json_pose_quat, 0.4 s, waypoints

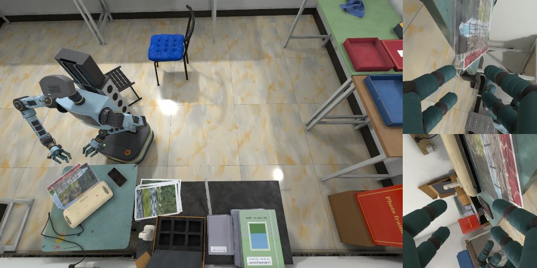R 387 -193 91, 40 90 -19, -39 -2 -92, 50, tips 19 -33 131, 19 33 131, -19 33 131, -19 -33 131. L 286 -79 52, 86 -37 -34, 32 -13 94, 30, tips 19 23 131, 19 -23 131, -19 -23 131, -19 23 131. Base. Camera 471 968 1462, -40 -15 -90, -31 95 -2
{"right": {"position": [0.387, -0.193, 0.091], "rotation": [0.635, -0.715, 0.292, -0.018], "gripper": 0.050, "thumb": [0.019, -0.033, 0.131], "index": [0.019, 0.033, 0.131], "middle": [-0.019, 0.033, 0.131], "ring": [-0.019, -0.033, 0.131]}, "left": {"position": [0.286, -0.079, 0.052], "rotation": [0.478, 0.683, 0.452, 0.316], "gripper": 0.030, "thumb": [0.019, 0.023, 0.131], "index": [0.019, -0.023, 0.131], "middle": [-0.019, -0.023, 0.131], "ring": [-0.019, 0.023, 0.131]}, "base": [0.000, 0.000, 0.000]}

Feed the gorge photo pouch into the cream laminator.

{"left": {"position": [0.306, -0.083, 0.011], "thumb": [0.019, 0.024, 0.131]}}
